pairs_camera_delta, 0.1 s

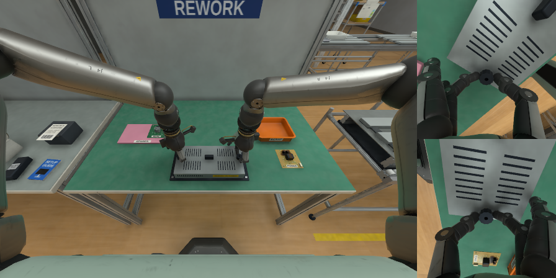R 137 76 617, 0 67 74, -21 -73 65, 22, tips 0 -21 144, 23 80 145, 0 19 147, -23 80 145. L -129 76 616, 2 67 74, 54 62 -57, 22, tips 0 21 144, 23 -85 143, 0 -19 146, -23 -77 145. Base. Head 0 48. Camera 579, 0 -67 -75

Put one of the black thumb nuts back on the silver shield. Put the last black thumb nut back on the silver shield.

R: position x=-1 y=+0 z=+0 rotation rx=-0.1 ry=-18.3 rz=-20.5 grip=+2 thumb thumb_x=+0 thumb_y=-2 thumb_z=-1 index index_x=+0 index_y=+0 index_z=+0 middle middle_x=+0 middle_y=+2 middle_z=-1 ring ring_x=+0 ring_y=+0 ring_z=+0 | L: position x=-1 y=+0 z=+0 rotation rx=-0.6 ry=-18.7 rz=-20.9 grip=+2 thumb thumb_x=+0 thumb_y=+3 thumb_z=+0 index index_x=+0 index_y=-2 index_z=-1 middle middle_x=+0 middle_y=-3 middle_z=+0 ring ring_x=+0 ring_y=-5 ring_z=-2 | base forward=+0 left=+0 turn_left=+0.0
